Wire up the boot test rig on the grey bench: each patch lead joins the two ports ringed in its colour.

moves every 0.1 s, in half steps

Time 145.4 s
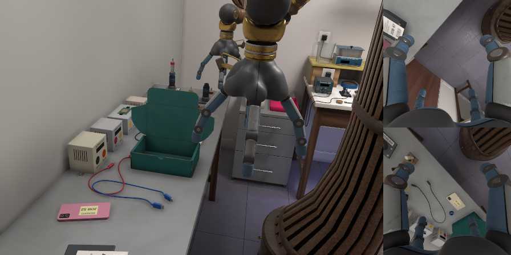C525 R540608622500600500483500401195t500390679i609500679m500609679r391500679e615544695 L531580410500600500517500599195t500610679i610500679m500390679r390500679e546504513

R503498501 L503498503
Li503500499r497500499
Li513500495r487500495
Li523500489r477500489
L503496501i529500483r471500483
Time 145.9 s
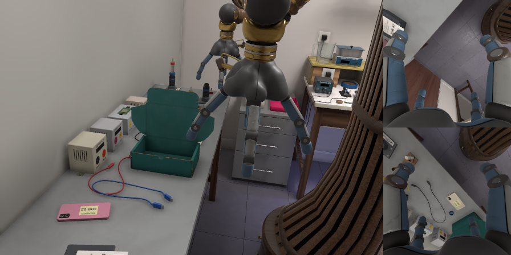C525 R540608622500600500483500401195t500390679i609500679m500609679r391500679e615544695 L531581410500600500517500599195t500610679i626500672m500390679r374500672e547504513

Li523500484r477500484
hold
Li507500494r493500494
hold
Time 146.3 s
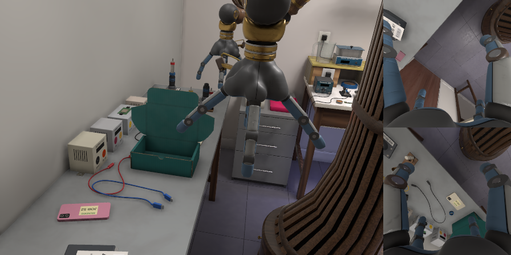C525 R540608622500600500483500401195t500390679i609500679m500609679r391500679e615544695 L531580410500600500517500599195t500610679i645500658m500390679r355500658e546504513

Lt500499500m500501500
R503492497500506500500t500506500i494500500m500494500r506500500 Lt500494500m500506500
R501480487500518500500t500512500i489500500m500489500r511500500 Lt500489500m500512500
R500464474500532500500t500511500i489500500m500489500r511500500 Lt500489500m500512500
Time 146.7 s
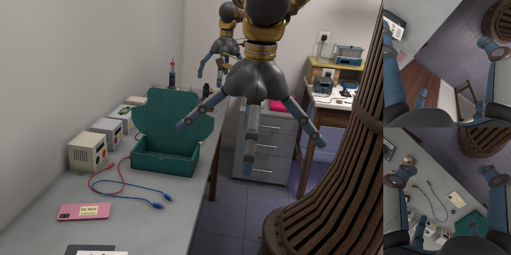C525 R540605620500600500473500404182t500399679i601500679m500601679r399500679e615545693 L531580410500600500517500599182t500601679i646500657m500399679r354500657e546504513

R499450461500544500500t500509500i489500500m500489500r511500500 Lt500491500m500511500
R499444455500552500500t500506500i489500500m500489500r511500500e466494466 Lt500494500m500511500
R498442453501554502500t500505500i489500500m500489500r511500500e451474481 Lt500495500m500511500
R499442455501552502500t500505500i489500500m500489500r511500500e442460490 Lt500495500m500511500
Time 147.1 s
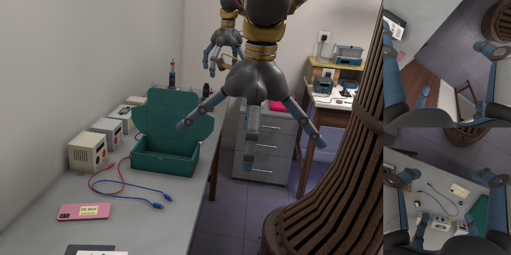C525 R539592610499600501438500421161t500408679i588500679m500588679r412500679e608543687 L531581410500600500517500599160t500592679i646500657m500413679r354500657e547504513

R498442458500552500500t500507500i489500500m500489500r511500500e440454490 Lt500493500m500511500
R497448462498544501500t500508500i489500500m500489500r511500500e445454493 Lt500492500m500511500
R498460470498534501500t500508500i489500500m500489500r511500500e455458497 Lt500492500m500512500
R502476484497520499500t500508500i489500500m500489500r511500500e471472497 Lt500492500m500512500
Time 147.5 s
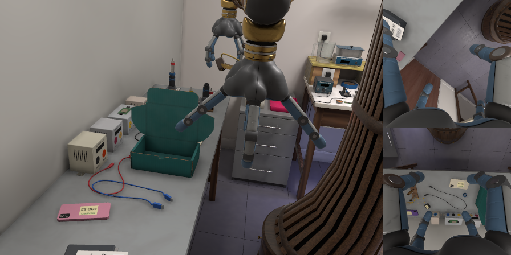C525 R538582602499600501417500444138t500417679i575500679m500575679r425500679e597534686 L531580410500600500517500599137t500583679i646500657m500426679r354500657e546504513

Rt500509500i489500500m500489500r511500500e488488498 Lt500492500m500512500
Rt500509500i488500500m500488500r512500500 Lt500492500m500512500
R503500503500500500500t500509500i488500500m500488500r512500500 Lt500492500m500512500
Rt500509500i488500500m500488500r512500500 Lt500492500m500512500
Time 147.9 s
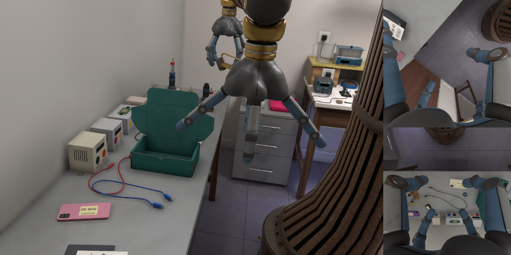C525 R538582602500600500416500445113t500428679i561500679m500561679r439500679e596533686 L531580410500600500517500599113t500573679i646500657m500440679r354500657e546504513

Rt500511500i487500500m500487500r513500500 Lt500489500m500512500
R503498501t500512500i487500500m500487500r513500500 Lt500489499m500513499
Rt500512500i487500500m500487500r513500500 Lt500488500m500513495
R505496502t500513500i487500500m500487500r513500500 L506496504t500488500m500512490
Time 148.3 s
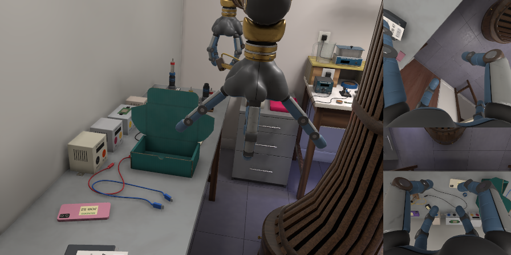C525 R538582601500600500416500445084t500443679i546500679m500546679r454500679e596533686 L531580410500600500517500599084t500559679i646500657m500456676r354500657e546504513

Rt500513499i487500499m500487499r513500499 Lt500488500m500511488
Rt500513499i487500499m500487499r513500499 L503496503t500488498m500512488
Rt500513500i488500500m500488500r512500500 Lt500488493m500511493
Rt500512500i495500500m500495500r505500500 Lt500489490m500511496
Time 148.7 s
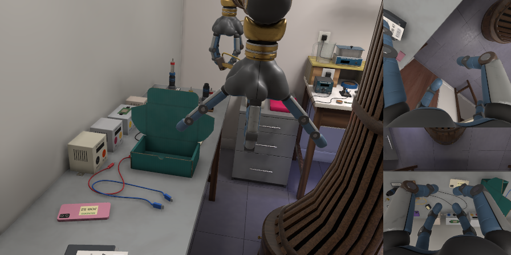C525 R538582601500600500416500445053t500459679i532500679m500532679r468500679e596533686 L532580410500600500517500599053t500543675i646500657m500470663r354500657e546504513

Rt500511500i496500500m500496500r504500500 Lt500490489m500510499
Rt500501499i497500499m500497499r503500499 Lt500488490m500510500
Rt500507497i485500494m500485494r515500494 Lt500489494m500505500
Rt500503500i499500500m500499500r501500500 L506496500498502501500t500492497m500505500
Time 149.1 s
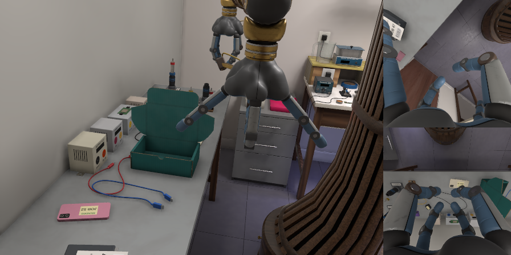C525 R538582601500600500416500445036t500467677i523500676m500523676r477500676e596533686 L532580410500600500517500599030t500529663i646500657m500480663r354500657e546504513

Rt500503501 L507496497t500495499
Rt500501502 L508496492498504501500t500496500m500502500
Rt500502499i497500499m500497499r503500499 L511494489497506499500t500496500
Rt500510495i484500492m500484492r516500492 L514494486497508499500t500495500e507514491
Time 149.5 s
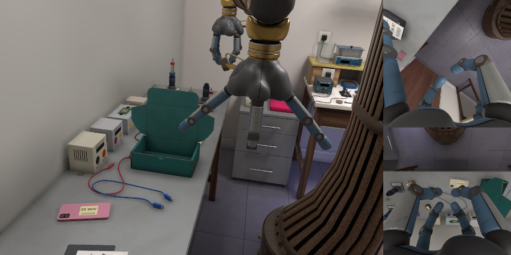C525 R538582601500600500416500445036t500470678i526500678m500526678r474500678e596533686 L533580408500600499521501598022t500524663i646500657m500482663r354500657e547505512

Rt500502499i498500499m500498499r502500499 L515494483496510500500t500495500e509518490
Rt500499502i506500503m500506503r494500503 L518496482496510500500t500499500e509518490
Ri511500505m500511505r489500505 L519494479496512500500t500498498i498500502m500504497r502500502e510518487
L520492476494512500500t500498500i499500500m500500499r501500500e510518487
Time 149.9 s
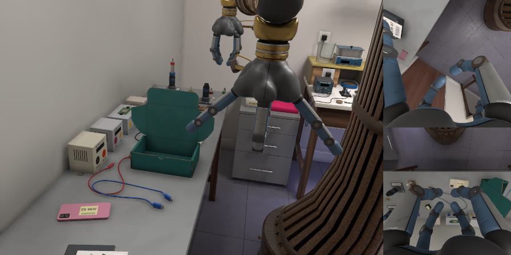C525 R538582601500600500416500445037t500471679i527500679m500527679r473500679e596533686 L536579403501600495530504595017t500520662i646500658m500483662r354500658e549509510

L520492474493514499500m500499500e511520489
L522492474493516499500i501500499r499500499e514524486
L524492470493518499500i505500496m500499501r495500496e515524485
L526490470492520497500i505500496r495500496e515524485
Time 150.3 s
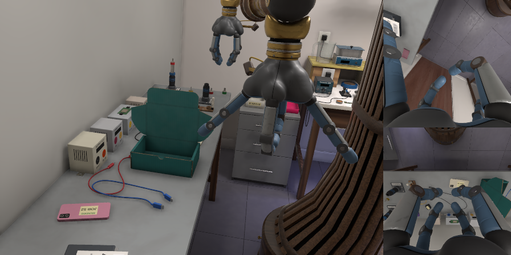C525 R538582601500600500416500445038t500471679i529500679m500529679r471500679e596533686 L541578396501599490542509590017t500519663i645500659m500482663r355500659e552513507

L526492470492522497500e518528486
L526490470491524495500e520530485
L528490469491526495500e522532484
L529490471491528495500e524532484
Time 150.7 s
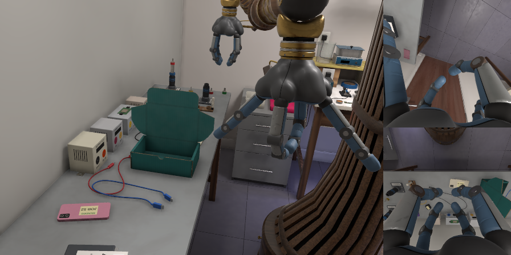C525 R538582601500600500416500445038t500471679i529500679m500529679r471500679e596533686 L546576388502599484559512580017t500519663i645500659m500482663r355500659e556520503

L528490469491528495500e525534483
L528492469491530493500e528536484
L527492471490532491500e529536486
L528492473492534490500e531536485
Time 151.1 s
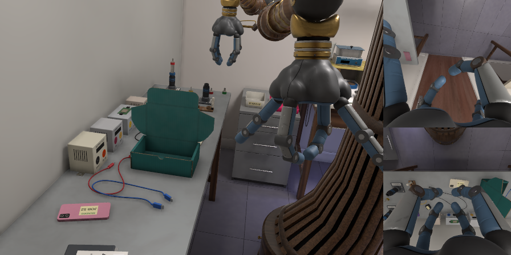C525 R538582601500600500416500445038t500471679i529500679m500529679r471500679e596533686 L552574381504597476577512562017t500519663i645500659m500482663r355500659e562527499

L527494476492538490500e532538484
L526496478493538488500e535538485
L525498481492540486500e538538487
L525500483492542486500e540538488
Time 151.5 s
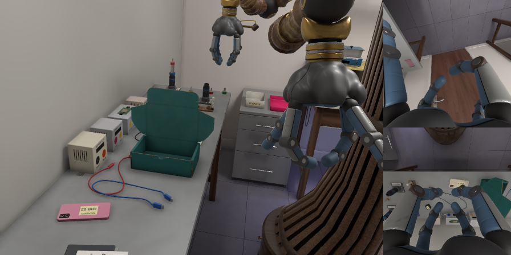C525 R538582601500600500416500445038t500471679i529500679m500529679r471500679e596533686 L557574375505595470593506535017t500519663i645500659m500482663r355500659e570536495

L523502488494544485500e543540489
L520506492496546484500e545540488
L519510494498546484500e547538489
L519512499497548482500e551538492
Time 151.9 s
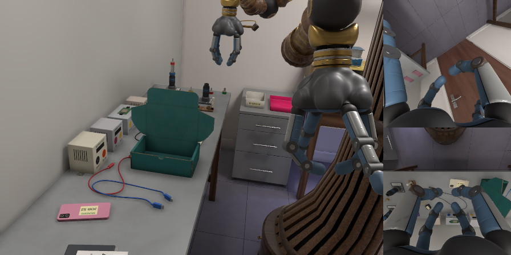C525 R538582601500600500416500445038t500471679i529500679m500529679r471500679e596533686 L561576373506594465600494500017t500519663i645500659m500482663r355500659e580545493

L514512503497552482500e554540495
L509510505496552486500e556540494
L498504505496548491500e557536491
L484494509496542500500e554530489
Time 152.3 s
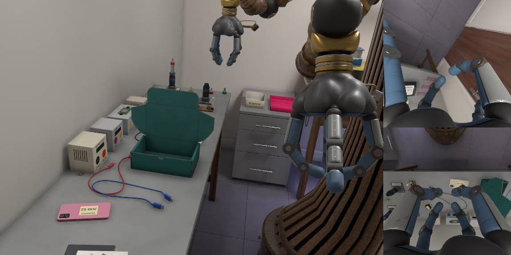C525 R538582601500600500416500445038t500471679i529500679m500529679r471500679e596533686 L561578374501592461591483463017t500519663i645500659m500482663r355500659e593553491

L472484512494534507500e549526488
L466480518494530511500e547522489
L461480527496530512500e546520492
L457484537499532513500e547520493
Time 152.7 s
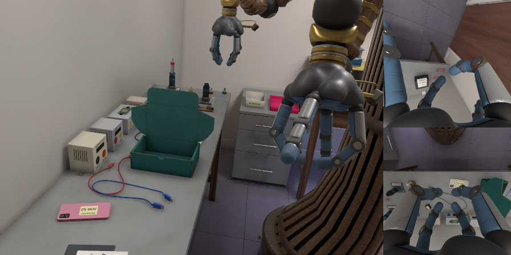C525 R538582601500600500416500445038t500471679i529500679m500529679r471500679e596533686 L552575378486590459581487442017t500519663i645500659m500482663r355500659e604559489

L456492551501534513500e547520498
L453494563504534514500e546520501
L442492574504534516500e539516501
L425482581508534518500e526508496
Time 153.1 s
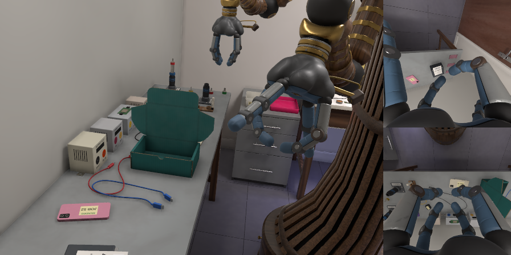C525 R538582601500600500416500445038t500471679i529500679m500529679r471500679e596533686 L539574393468589468564495423017t500519663i645500659m500482663r355500659e614563489

L402466588513532521500e506496484
L386448595516530524500e488486472
L379438600520526522500e478480464
L386434606521526519500e474474459
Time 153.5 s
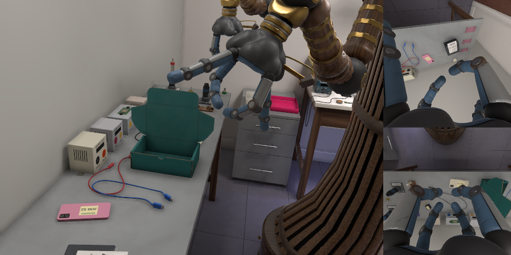C525 R538582601500600500416500445038t500471679i529500679m500529679r471500679e596533686 L513563415450586487545513412017t500519663i645500659m500482663r355500659e613562485

L401434611521526515500e475472456
R505498502 L416440617524526510500e477470455
L432448619525526507500e480470456
L450454618523526503500e482470458
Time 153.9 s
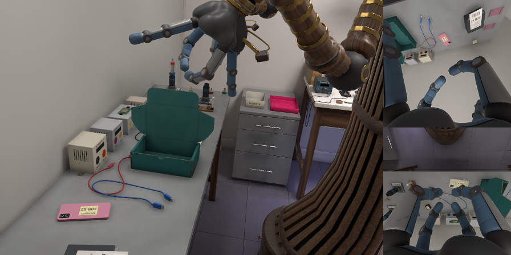C525 R538582601500600500416500445038t500471679i529500679m500529679r471500679e596533686 L495552442445583511526529408017t500519663i645500659m500482663r355500659e609556476

L466464616523526497500e484468457
L478474615523524493500e485466454
L494482611523522488500e488466455
L509490605523522482500e491466456
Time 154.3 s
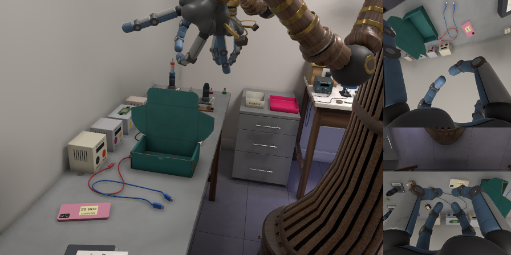C525 R538582601500600500416500445038t500471679i529500679m500529679r471500679e596533686 L492549468456584533513542410017t500519663i645500659m500482663r355500659e607550467

L519496598519522479500e491464456
L525496591514524481500e491464456
L521490582504530488500e485458454
L509480574493538499500e478448453
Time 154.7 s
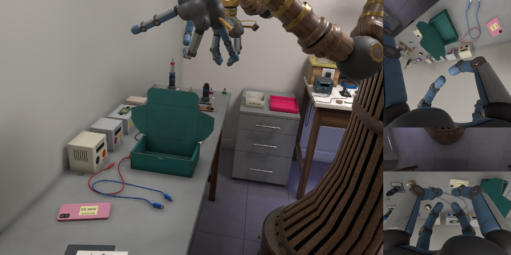C525 R538582601500600500416500445038t500471679i529500679m500529679r471500679e596533686 L497548488474586544499546411017t500519663i645500659m500482663r355500659e606543458

L498474568485544511500e473442455
L492470564479546517500e470442458
L492472560478548520500e468442464
L494478554478550520500e469442467
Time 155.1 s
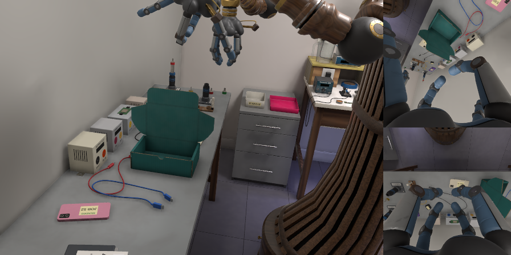C525 R538582601500600500416500445038t500471679i529500679m500529679r471500679e596533686 L495544501478590539462529412017t500519663i645500659m500482663r355500659e600531449

L500484552478548520500e472442470
L505490550477546518500e475444471
L511496547480546515500e477444475
L514502544482546514500e478446479
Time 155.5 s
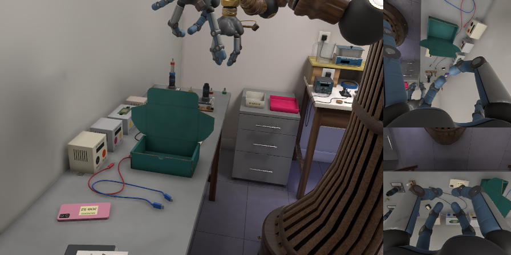C525 R538582601500600500416500445038t500471679i529500679m500529679r471500679e596533686 L496543511480593531430508429017t500519663i645500659m500482663r355500659e595518442

L516506539481544512500e479448481
L521510535482544510500e480448482
L524514531483542507500e480448484
L526516526485540506500e483450485
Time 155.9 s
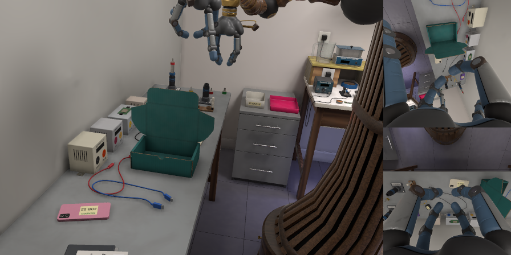C525 R538582601500600500416500445038t500471679i529500679m500529679r471500679e596533686 L501547518483595524410495456017t500519663i645500659m500482663r355500659e592507438

L528518521485538506500e486452486
L531520517486538504500e485452489
L533522512486536502500e485454491
L532522508487534501500e486456493
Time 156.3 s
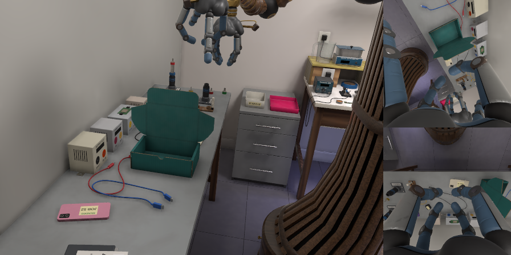C525 R538582601500600500416500445038t500471679i529500679m500529679r471500679e596533686 L507552521486597518402489485017t500519663i645500659m500482663r355500659e590496434

L533522506489532500500e487456495
L532522504489530500500e491458493
L532520500488528498500e490460496
L533520497490528498500e488462498
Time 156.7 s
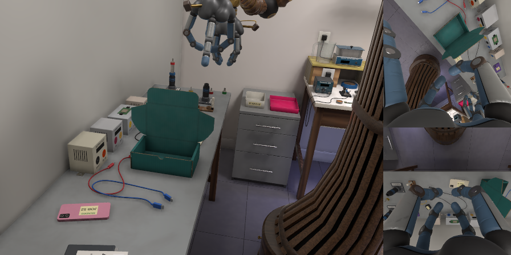C525 R538582601500600500416500445038t500471679i529500679m500529679r471500679e596533686 L514557520490599512401489509017t500519663i645500659m500482663r355500659e588486432

L533520495492526497500e492464497
L531518491492522497500e491466499
L529516492492522497500e491466499
L529516492492520497500e490472502
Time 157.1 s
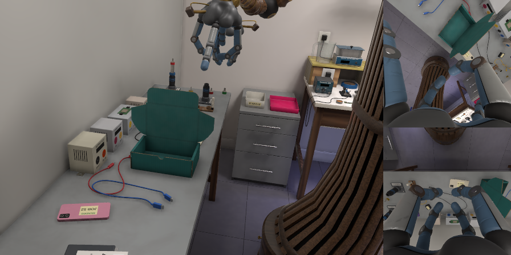C525 R538582601500600500416500445038t500471679i529500679m500529679r471500679e596533686 L520562518494600508404492527017t500519663i645500659m500482663r355500659e587478431

L527514491492518497500e492474501
L526514489494518496500e494474500
L524512490495516498500e496476500
L522510491495512498500e496480500
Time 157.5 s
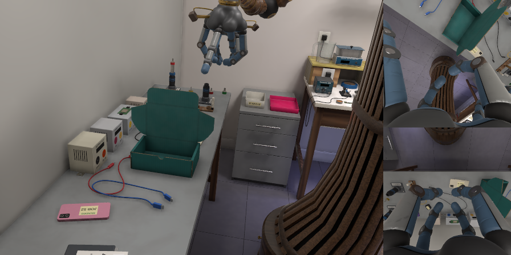C525 R538582601500600500416500445038t500471679i529500679m500529679r471500679e596533686 L525566515497600504408495540017t500519663i645500659m500482663r355500659e587472431

L522508491497512497500e496486502
L518506492497510497500e494484502
L516506491497508497500e492486506
L515504494497508497500e492488506
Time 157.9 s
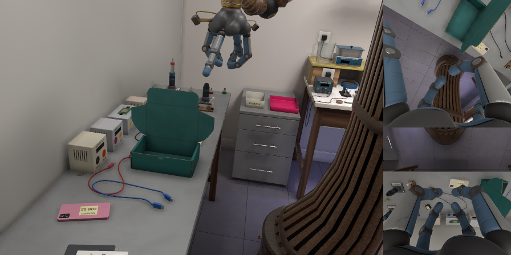C525 R538582601500600500416500445038t500471679i529500679m500529679r471500679e596533686 L528567513499600501411499546017t500519663i645500659m500482663r355500659e587468430

L514504496497508499500e496492502
L512502497e498494501
L507500497499502498500
L506498500499502498500
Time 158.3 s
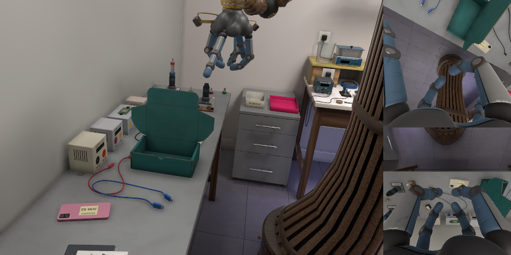C525 R538582601500600500416500445038t500471679i529500679m500529679r471500679e596533686 L530568512500600500413500549017t500519663i645500659m500482663r355500659e587466430

hold
hold
hold
B501503500
B504508500
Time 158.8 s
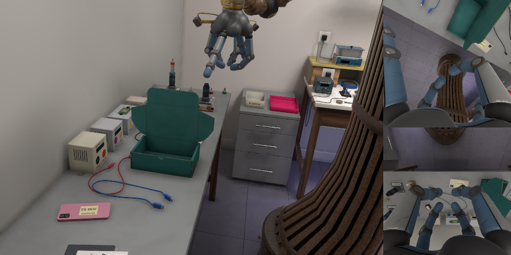C525 R538582601500600500416500445038t500471679i529500679m500529679r471500679e595533686 L530568512500600500413500550017t500519663i645500659m500482663r355500659e587466430

L502500499 B507515500
B510523500
B513530500
B515535500
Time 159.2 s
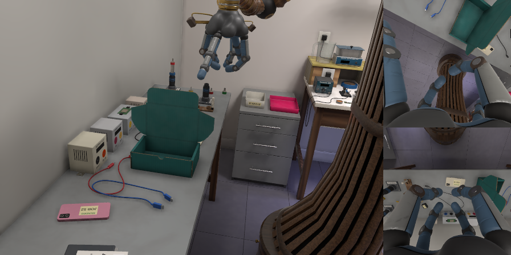C525 R533582593500600500416500445038t500471679i529500679m500529679r471500679e590533677 L524568504500600500413500550017t500519663i645500659m500482663r355500659e581466421

B517540500
B520545500
B522549500
B523552500
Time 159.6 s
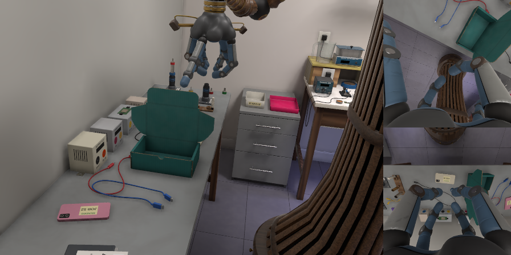C525 R521582575500600500416500445038t500471679i529500679m500529679r471500679e578533659 L513568485500600500413500550017t500519663i645500659m500482663r355500659e569466404

B523554500
B524556500
B525557500
B525556500
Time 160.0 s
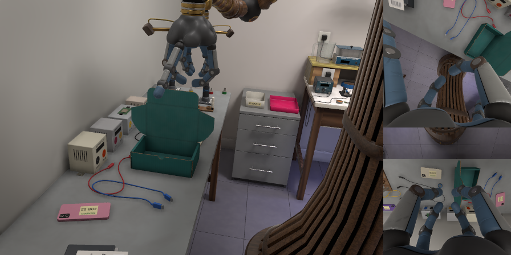C525 R506582552500600500416500445038t500471679i529500679m500529679r471500679e563533637 L498568463500600500413500550017t500519663i645500659m500482663r355500659e554466381

B524555500
B523553500
B522550499
B520546500
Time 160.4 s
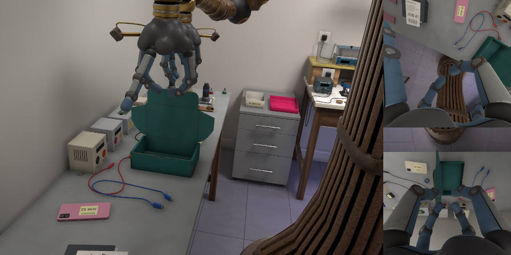C525 R492582531500600500416500445038t500471679i529500679m500529679r471500679e549533616 L483569441500600500413500550017t500519663i645500659m500482663r355500659e540466360

B518541500
B516536500
B514531500
B511525500
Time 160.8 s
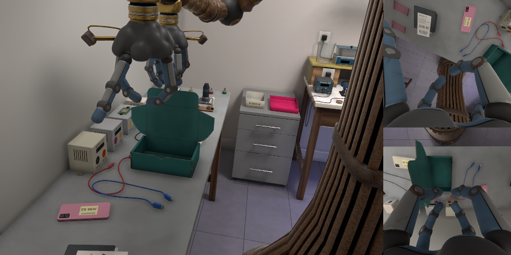C525 R482582516500600500416500445038t500471679i529500679m500529679r471500679e539533601 L473568426500600500413500550017t500519663i645500659m500482663r355500659e530466345

B508518500
B504511500
hold
hold
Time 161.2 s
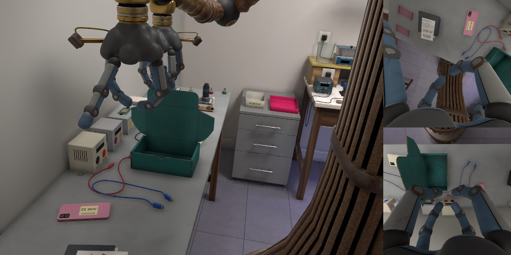C525 R478582511500600500416500445038t500471679i529500679m500529679r471500679e536533596 L470569421500600500413500550017t500519663i645500659m500482663r355500659e527466340

hold
hold
hold
hold
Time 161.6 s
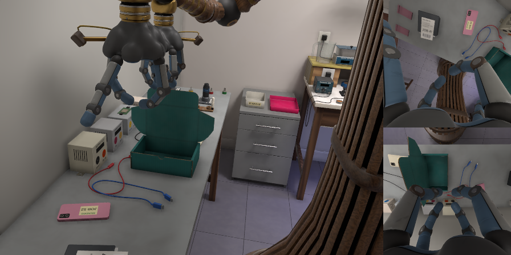C525 R479582512500600500416500445038t500471679i529500679m500529679r471500679e536533596 L471568422500600500413500550017t500519663i645500659m500482663r355500659e527466340

hold
hold
hold
hold
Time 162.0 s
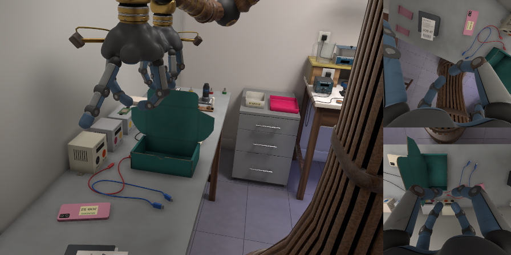C525 R479582511500600500416500445038t500471679i529500679m500529679r471500679e536533596 L470568421500600500413500550017t500519663i645500659m500482663r355500659e527466340

L503498503
R503504501 L503504501
R502514499e497514497 L503514501e497518503
R503526501e495528498 L503526501e497530503
